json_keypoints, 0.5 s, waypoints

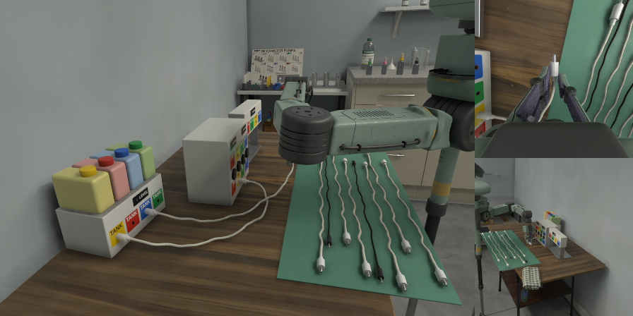R 492 -338 823, -3 -20 -98, -99 14 1, 15. Base. Camera 759 629 1229, -8 -92 -37, -99 10 -4
{"arm": {"points": [496.3, -313.2, 940.3, 509.2, -340.1, 822.8, 475.0, -335.2, 823.0]}, "base": [0.0, 0.0, 0.000]}

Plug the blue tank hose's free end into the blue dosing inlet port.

{"arm": {"points": [515.7, -317.9, 951.5, 534.1, -336.8, 834.1, 516.0, -345.2, 834.2]}}
